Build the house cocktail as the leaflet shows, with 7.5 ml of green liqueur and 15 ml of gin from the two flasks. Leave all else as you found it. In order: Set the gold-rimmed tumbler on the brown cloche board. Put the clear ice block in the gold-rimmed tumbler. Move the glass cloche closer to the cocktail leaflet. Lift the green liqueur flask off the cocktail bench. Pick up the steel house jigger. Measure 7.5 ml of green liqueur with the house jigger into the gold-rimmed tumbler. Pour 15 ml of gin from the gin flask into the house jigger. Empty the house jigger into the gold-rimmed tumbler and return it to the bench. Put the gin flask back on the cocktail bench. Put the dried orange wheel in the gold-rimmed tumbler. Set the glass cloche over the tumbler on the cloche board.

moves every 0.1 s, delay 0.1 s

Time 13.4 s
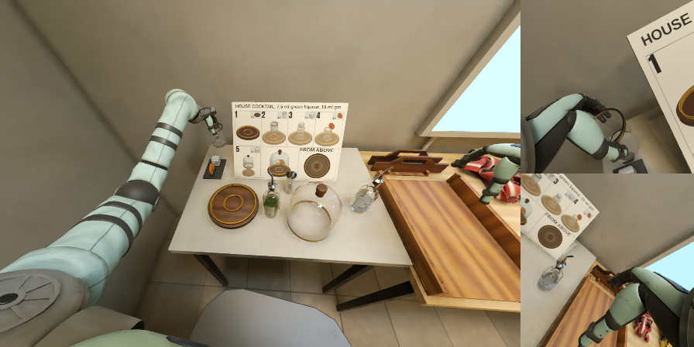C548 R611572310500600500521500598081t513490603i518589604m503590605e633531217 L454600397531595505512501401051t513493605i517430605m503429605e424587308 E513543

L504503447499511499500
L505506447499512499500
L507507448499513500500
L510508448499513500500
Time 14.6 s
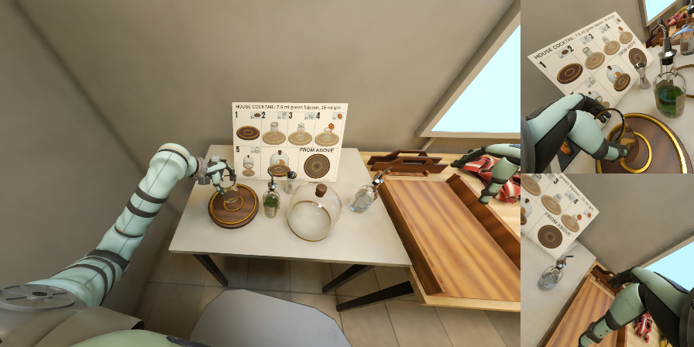C548 R611573310500600500521500598081t513490603i518589604m503590605e633531218 L472613338528595486457500410051t513493605i517430605m503429605e407609277 E513543

L501504496
hold
Le504503500
hold
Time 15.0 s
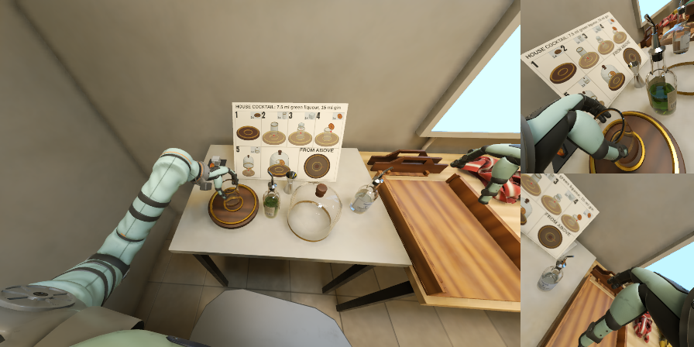C548 R611572310500600500521500598081t513490603i518589604m503590605e633531218 L473615337528595486455500411051t513493605i517430605m503429605e408611275 E513543

hold
L500500499
L500502499
L500503499
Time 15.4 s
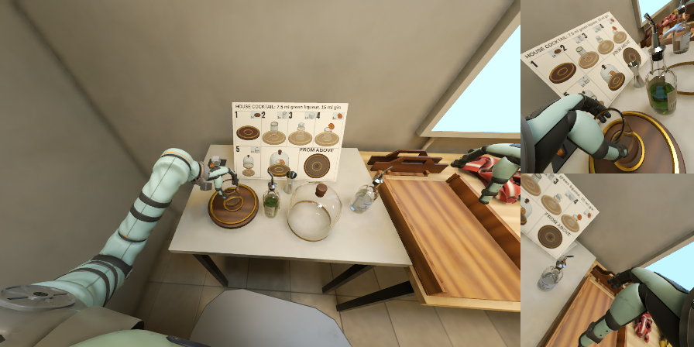C548 R611572310500600500521500598081t513490603i518589604m503590605e633531218 L473615337528595486455500411051t513493605i517430605m503429605e409612274 E513543

L500505499501500500500
L500506499
L500506499
L499505499
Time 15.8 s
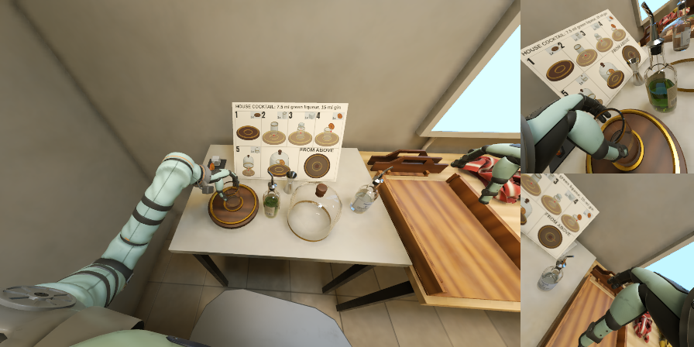C548 R611572310500600500521500598081t513490603i518589604m503590605e633531218 L473618337528595487455501411051t513493605i517430605m503429605e410613273 E513543

L499502499
L499500499
hold
hold
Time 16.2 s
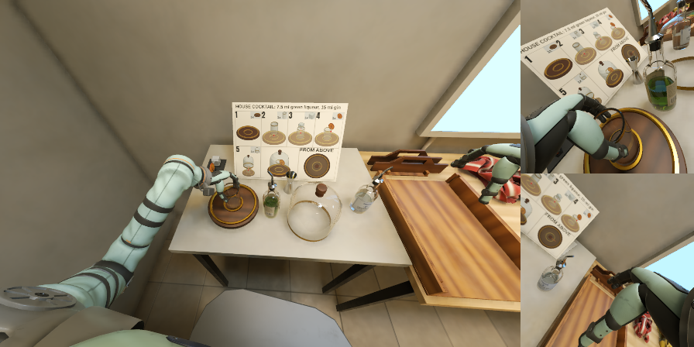C548 R611572310500600500521500598081t513490603i518589604m503590605e633531218 L473620337528595487455501411051t513493605i517430605m503429605e410614272 E513543

R496498499m500499500 Lt500484498i500511499m501506499
R491498500t500502501i500498501m500498500 Lt500494500i500504500m500502500
R481499503500499501500t500509503i500494502m500497501 Lt500501500i500499500m500499500
R470502505t500502501i500498501m500498500 Lt500501500m500499500
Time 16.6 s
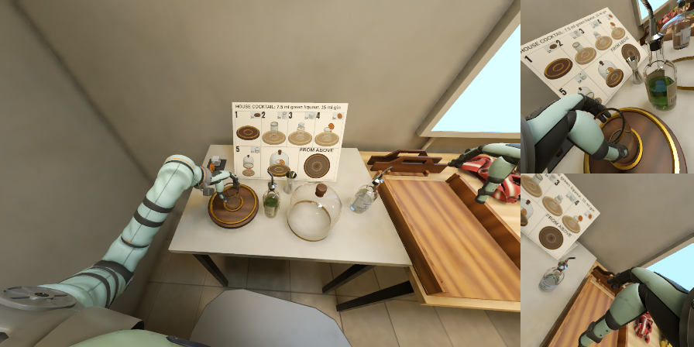C548 R608572311500600500521500598081t513490604i518588605m503588605e634532219 L473620337528595487455501411052t513494605i518429605m503429605e410614272 E513543

R460504507501499501500t500507501i500495501m500498500 Lt500502500i500498500m500498500
R453505509501499501500t500521502i499486502m500492500 Lt500502500i500498500m500498500
R450506509500498502500t500502500i500498500m500497500 Lt500505500i500494500m500494500
R449506509t500500499i500504498m500496500 Lt500508500i500491500m500492500
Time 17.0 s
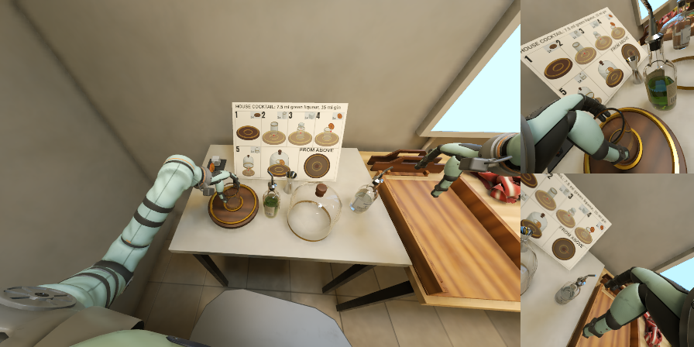C548 R587575315497600500518500598059t513506606i517574608m503582606e634543237 L473620337528595487455501411059t513497605i518426605m503425605e410614271 E513543

R450506508501498501500i501509497m500497499 Lt500506500m500493500
R450507507501498502500t500499499i500503498m500496500
R452507507t500502499i500498498m500495500
R454507506500498502500t500511500i500501500
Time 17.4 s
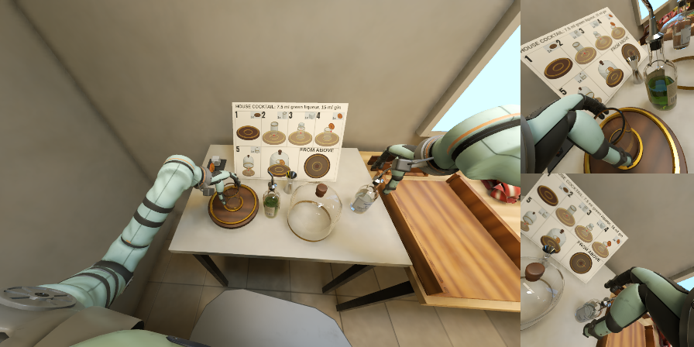C548 R566579318496600501516500599064t513501605i517577607m503578605e627548257 L473620337528595487455501411072t513503605i518419605m503419605e410614271 E513543

R456507505t501529497i500488500m500490499 L499496500
R458507504501499502500t500502500i500504498m500496500 L498493500
R464506503501499502500t500496500i500499498m500496500 L497488500
R471506503500499502500t500489500i500500498e481510522 L496483501501501501500t500499500
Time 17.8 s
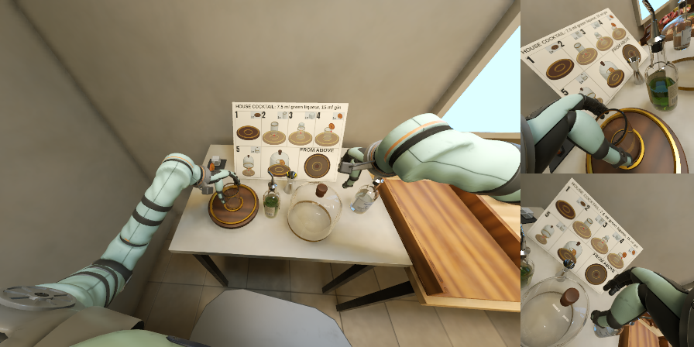C548 R549582320494600501515500599045t513516604i517574607m504572605e619550269 L473618337528595487455501411072t513503605i518419605m503419605e410613272 E513543

R480505502i500495499 L494479501502503501500i500501500
R489504500500499501500t500499500 L492477502503507502500t500498500i500502500m500502500
R496501499 L488484502506512504500t500495501i500503501e492490506
L484494501509517505500t500498500i500502500e494496498
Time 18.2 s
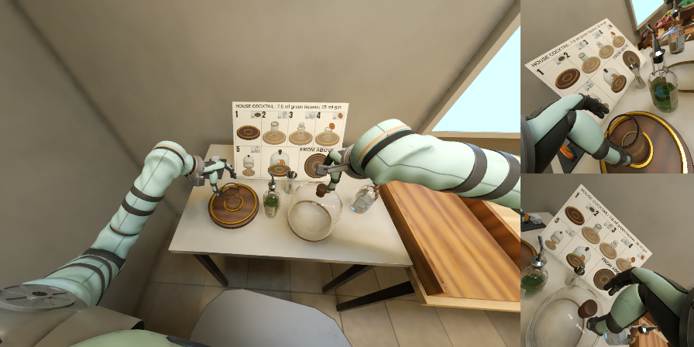C548 R541585321492600501513500599051t513508604i517571605m504571605e613552276 L470610338524596489448503415069t513501605i518420605m503419605e406608277 E513543

R500499498 L481499500510519505500t500497500i500502500e492498495
L479501502510519506500t500492500i500505500m500503500e492498495
L479502506510519506500t500498500i500502500m500504500e495497498
L480503511510519506500t500498500i500502500m500502500e498496502
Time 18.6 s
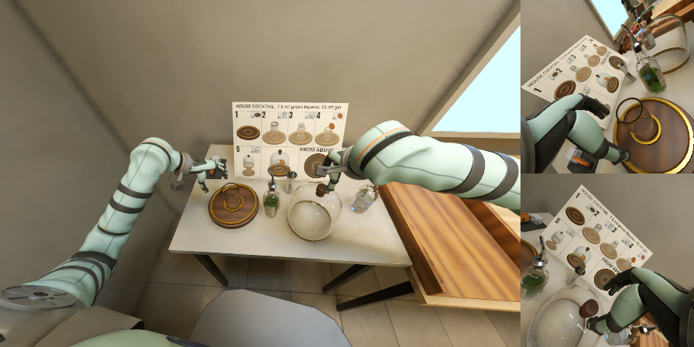C548 R541585321492600501513500599050t513508605i517571605m504571605e613553276 L460610340514599498426509434060t513496605i518424606m503422605e402607275 E513543

L482504518510519506500t500492500i500506500m500504500e502496510
L485503526510519506500t500498500i500503500m500504500e506494517
L488503535510519507500t500498500m500502500e511492525
L490503541510518507500i500500499m500502500e516489530
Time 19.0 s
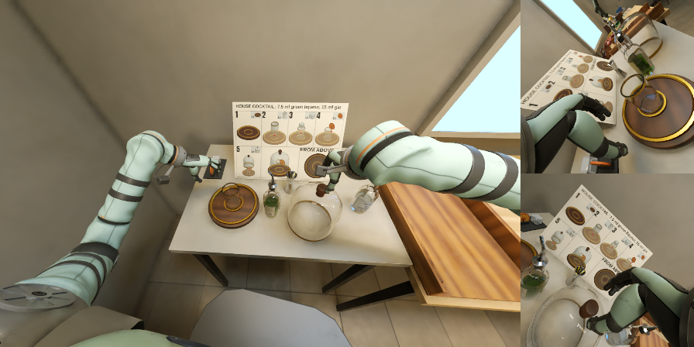C548 R541585321492600501513500599050t513508605i517571605m504571605e613553276 L452612353505599511407509464052t513492605i518428606m503426605e404604281 E513543

L493503545510517506500t500499500e520487533
L494503547509517506500t500493499i500505500m500503500e524483536
L495506547509516505500t500499499i500502500m500504500
L496509545509514505500t500496499i500505500
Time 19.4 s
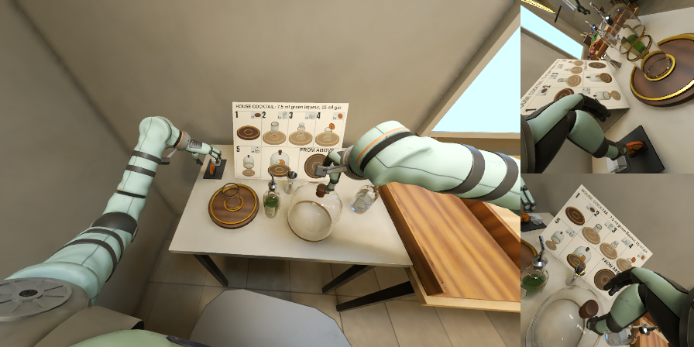C548 R541585321492600501513500599050t513508605i517571605m504571605e613553276 L448615374503597523401505490046t513488604i518431605m503429605e414597296 E513543

L498512537507511505500t500502500i500501500
L499513528505508504500m500501500
L499511516504504502500i500499500
L500508507
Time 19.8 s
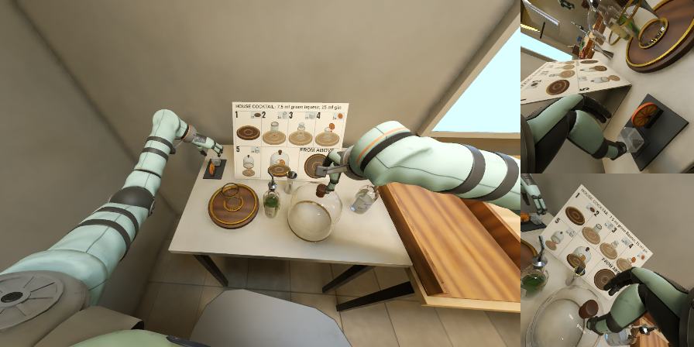C548 R541585321492600501513500599050t513508605i517571605m504571605e613552275 L447621386502596529400501503046t513489604i518432605m503431605e421590305 E513543

L500504502501500501500
hold
hold
hold
hold
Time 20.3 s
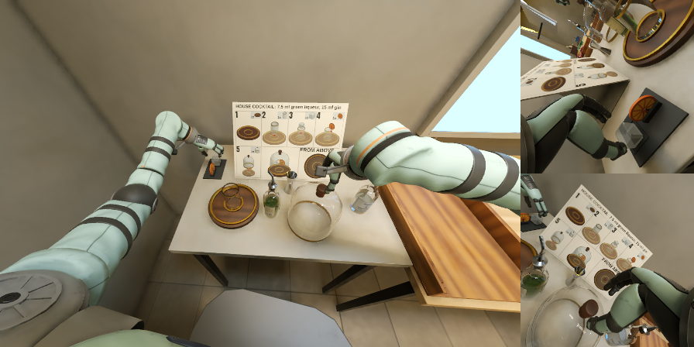C548 R541585321492600501513500599050t513508605i517571605m504571605e613553276 L447623388501595531400500504046t513490604i518432605m503431605e422589306 E513543

L501498498
R501497498
L501498499
hold
hold
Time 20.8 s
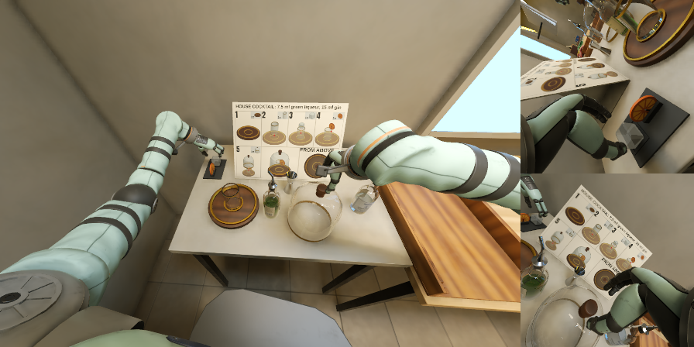C548 R541585321492600501513500599050t513508605i517571605m504571605e613552275 L447623388501595531400500504046t513490604i518432605m503431605e423588307 E513543

R500502499 L500501499
R500506499t500502500i500498500m500498500 L500504500t500499500
R499511499t500504500i500497500 L500508502500499500500t500495500i500503500m500502500
R499516499t500502500m500498500 L501512503t500498500i500502500
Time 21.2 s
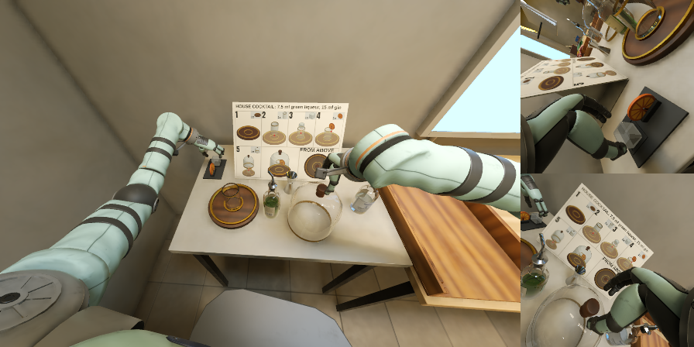C548 R541587321492600501513500599049t513509605i517570605m504570605e613553275 L447625389501595531400500504046t513489604i518432605m503431605e423588307 E513543

R499517499t500502500 L501513503t500497500i500502500m500501500
R499514500t500507500i500495500m500497500 L500512503t500493499i500505499m500503499
R500509499t499500500i501500500m500499500 L500509502t500499500i500501500m500501500
R500504499501500500500t500506500i500496500m500497500 L501504500t500494499i500504500m500503500
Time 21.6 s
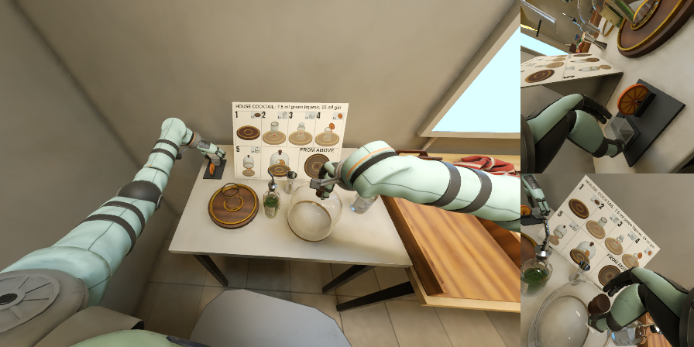C548 R541594321492600501513500599040t513514605i517566605m504568605e612559275 L447632391501595530400500503036t513483604i518436605m503434605e426587309 E513543

R500501498t500499500i500499500 L501500499t500503501i500499501
Ri500499500 Lt500502500
R500499499
Rt500503500i500497500m500497500 Lt500497500i500503500m500502500
Rt500505500i500495500m500495500 Lt500495500i500506500m500505500
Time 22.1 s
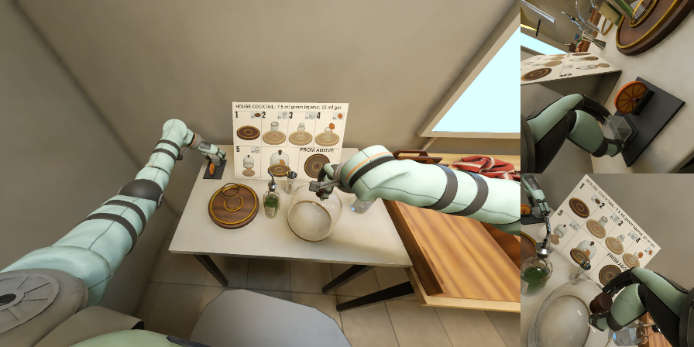C548 R541595321492600502513499599040t513513605i518565605m504566605e612560275 L447632391501595531400500503037t513485604i518435606m503436605e426586309 E513543

Rm500495500
Rt500505500i500495500m500495500 Lt500496500i500506500m500505500
Rt500504500i500495500m500495500 Lt500497500i500503500m500501500
Rt500505500i500495500m500495500 L500498498t501490498i500506498m500502499
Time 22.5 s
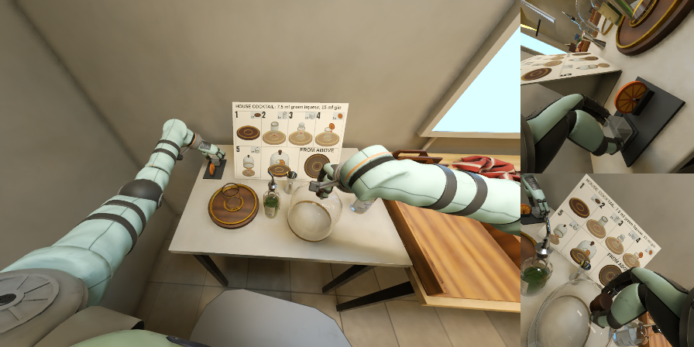C548 R541595321492600502513500599028t513519605i518559605m504560605e612560275 L447632391501595531400500503030t513483605i518440606m503440605e426587309 E513543

Rt500505500i500495500m500495500 Lt501483496i500509497m500503498
Rt500500499i500501500m500495500 Lt501482495i500510497m500504498
Rt500504499i500498499m500499499 Lt501482495i500512497m500506498
Rt501511497i500494498m500498498 Lm500506499
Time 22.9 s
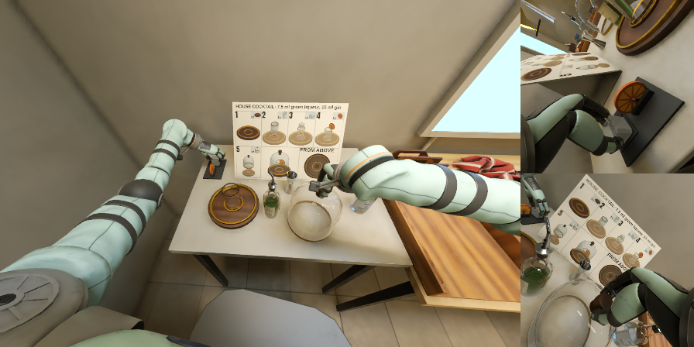C548 R541595321492600502513499599024t513520605i518557606m504556606e612560275 L447632391501595530400500503028t513481604i518441605m503439605e426587309 E513543

Rt501517496i500490497m500497498 Li499512497
Rt501514497i500492498
hold
Ri499492498m500496499
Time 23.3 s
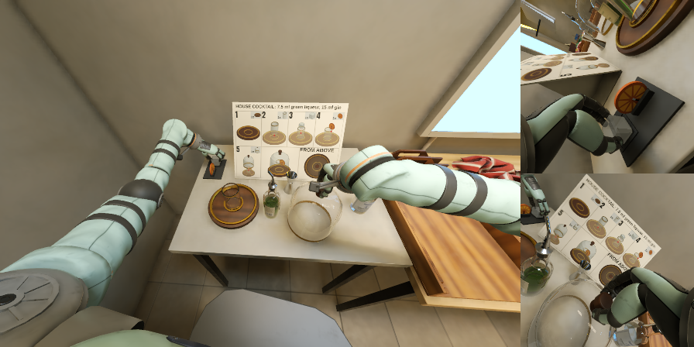C548 R541595321492600502513500599022t513522604i518556605m503556605e612560275 L447632391501595531400500503028t513481604i518441605m503440605e426587309 E513543

hold
Rt501514496i499491498
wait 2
R500497499t501515496 L500495498
R500494499i500490497 L500491498
R501490500t502516495m500495498 L501481498
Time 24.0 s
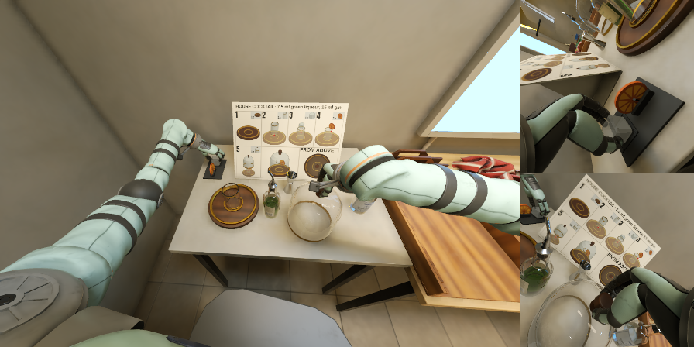C548 R541595321492600502513500599022t513522604i518556605m503556605e612560275 L447632391501595531400500503028t513481604i517441605m503440605e426587309 E513543

R503487502t502517495i499489497 L501469498
R507488509 L502457497500502500500
R512490516 L505450495500504500500
R515494521i500488496m501495498 L512455491500509500500
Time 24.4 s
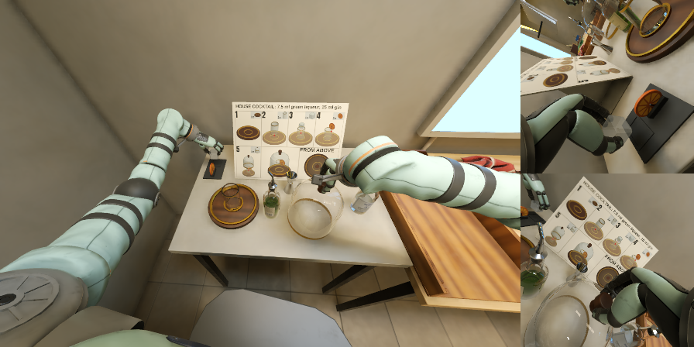C548 R542592324492600501513500599021t513522604i518556605m503556605e613558275 L448619391501595531400500504028t513481604i517441605m503440605e424585309 E513543

R516496523 L518464486500514500500
R516497523 L522477474500516500500
R516498522e499509499 L523488463500516500500
R515498521e498509500 L521493455499515500500
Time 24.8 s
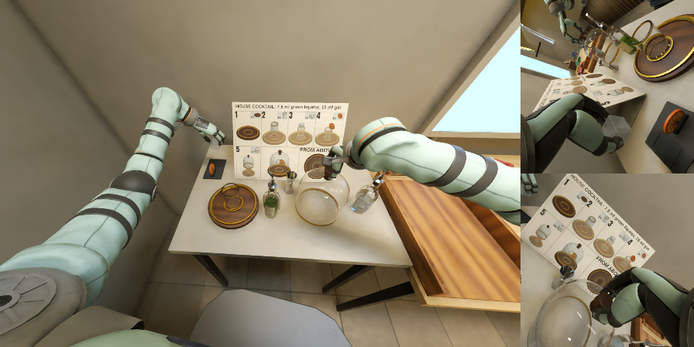C548 R549591334492600501513500599021t513522604i518556605m504555605e614559273 L455604384506595530402499522028t513481604i517441605m503440605e423582310 E513543

R514498520 L519495450499513499500
R510502514 L518496447499511499500
R505506506 L517497447499510499500e486517482
R502506501 L516498448498509499500e488515483
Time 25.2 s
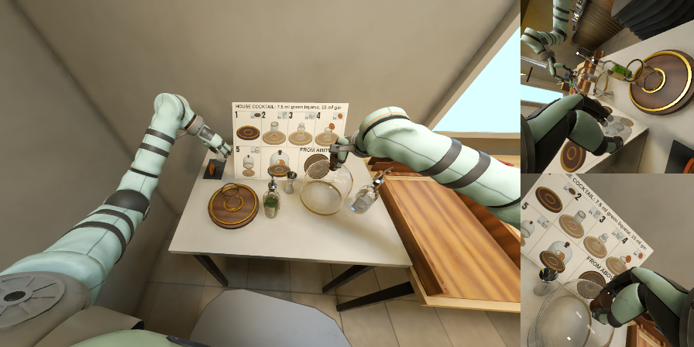C548 R555592343492600501513500599021t513522604i519556605m504555605e613562273 L465602361512595529409498542028t513481604i517441605m503440605e415593300 E513543

R500504500 L515499449498509499500e489512484
R500502499 L513501455499507500500
R500500498 L511504464499506500500
L507506476
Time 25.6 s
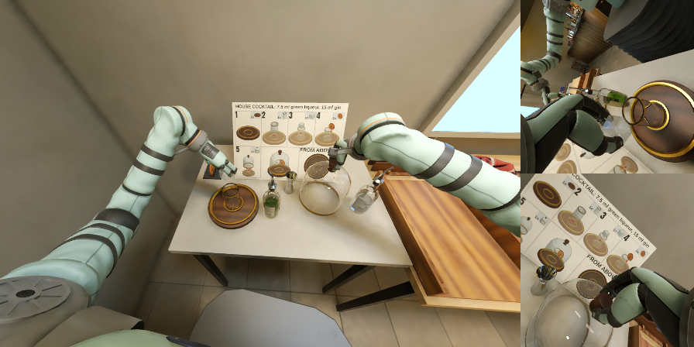C548 R555595344492600502513500599021t513522604i519556605m504555605e613564273 L471602341515595527414498552028t513481604i517441605m503440605e411598293 E513543

L504505487499502499500
L502503494
hold
hold
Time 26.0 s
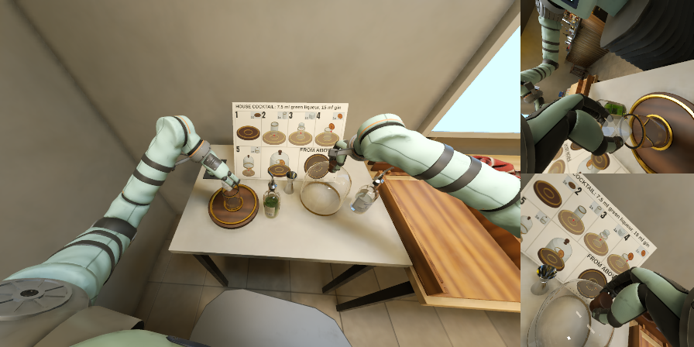C548 R555595344492600502513499599021t513522604i519556605m504555605e613564273 L473605336516595526416499554028t513481604i517441605m503440605e410600291 E513543

hold
L500500499
L501502499
L501505499
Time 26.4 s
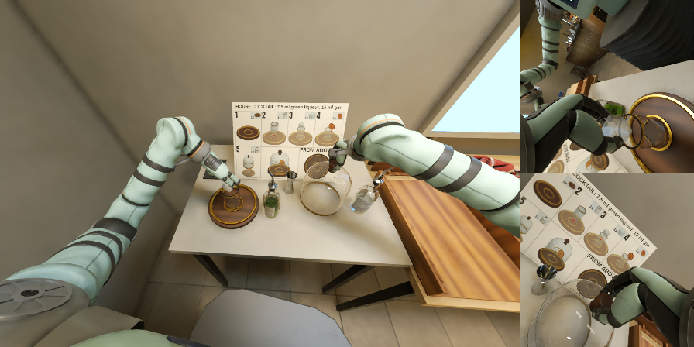C548 R555595344492600502513499599021t513522604i519556605m504555605e613564273 L473606336516595526416500554028t513481604i517441605m503440605e410600291 E513543

L501508499
L500509499
L500509499e507508496
L500506499
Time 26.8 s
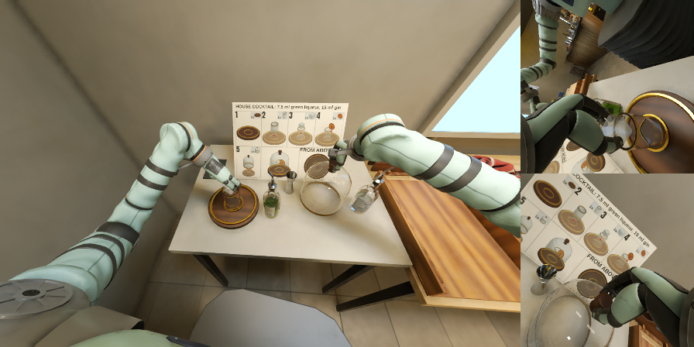C548 R555595344492600502513499599021t513522604i519556605m504555605e613564273 L473610336516595526416500554028t513481604i517441605m503440605e411602290 E513543

L500503499
Rt503517495
L500499498
hold
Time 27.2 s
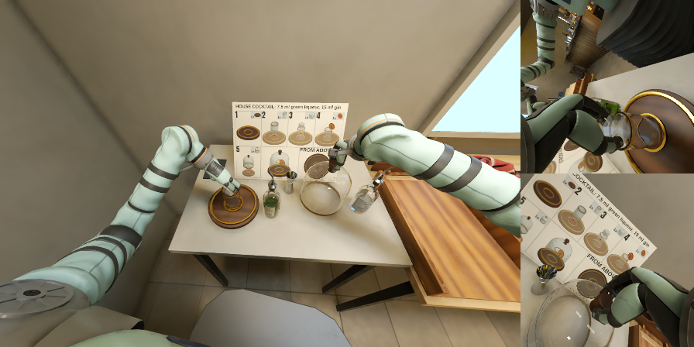C548 R555595344492600502513499599021t513522604i519556605m504555605e613564273 L473611336516595526416500554028t513481604i517441605m503440605e413604288 E513543

hold
R500499499t502513497i499491498m500497499 Lt501487497i500509498m501505498
Rt501504499i499497499m500499500 Lt500496499i500503499m500502499
Rt500499500i500501500m500501500 Lt500501500i500499500m500499500
Rt500499500i500501500m500501500 Lt500501500m500498500
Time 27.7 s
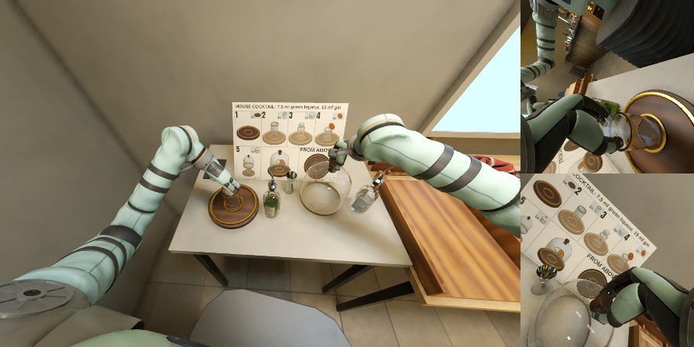C548 R555595344492600502513499599022t513522605i518556605m504555605e613564273 L473611336516595526416500554029t513481604i518440605m503440605e413604288 E513543

Rt500498500i500502500m500502500 Lt500501500i500498500m500498500
Rt500498500i500502500m500503500 Lt500502500i500497500m500497500
Rt500495500i500506500m500506500 Lt500506500i500493500m500494500
Rt500491500i500509500m500510500
